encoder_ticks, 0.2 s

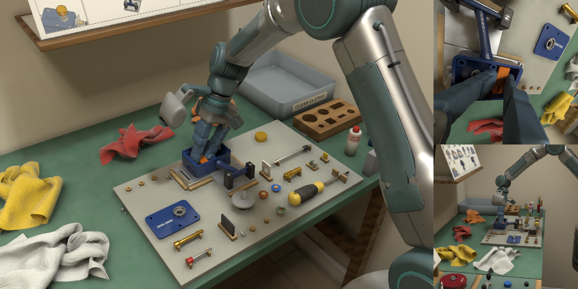R joints 13 39 93 27 52 -24, 623 -44 70, 5 36 -93, 11 92 36, 19. Torso joints 113. Base. Camera 13 436 695, 59 -53 -60, -66 -75 0
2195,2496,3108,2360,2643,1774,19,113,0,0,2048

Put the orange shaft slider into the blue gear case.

2195,2499,3108,2361,2640,1773,17,113,0,0,2048
